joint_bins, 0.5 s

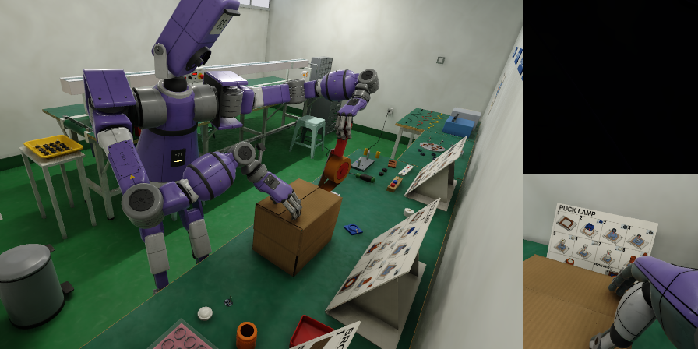R joints 74 4 -76 110 23 -80 85, 388 214 1012, -5 43 -90, 96 26 7, 73, tips 17 4 124, 21 91 126, 4 92 125, -11 93 121. L joints 101 96 -65 71 131 -108 -96, 304 530 1172, 16 -9 -98, -14 98 -11, 16, tips 14 -25 125, 24 -55 125, 5 -57 126, -12 -46 120. Torso joints 488. Base. Camera 956 -329 1522, -70 54 -46, 57 82 8

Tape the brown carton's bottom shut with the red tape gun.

128 128 128 128 128 128 128 196 128 128 128 128 128 128 128 128 128 128 128 128 127 132 127 137 130 136 134 2 129 129 129 128 128 128 128 128 128 128 128 128 128 128 128 128
